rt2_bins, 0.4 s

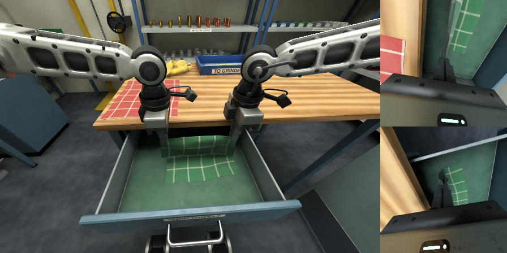R 388 -154 823, -1 0 -100, -100 -2 1, 2. L 384 62 825, -1 0 -100, -100 -2 1, 2. Base. Head -3 43. Camera 123 -4 1115, 73 -4 -68, -5 -100 0

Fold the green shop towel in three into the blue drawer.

0 138 128 120 128 128 128 255 138 128 120 128 128 128 255 128 128 128 128 128
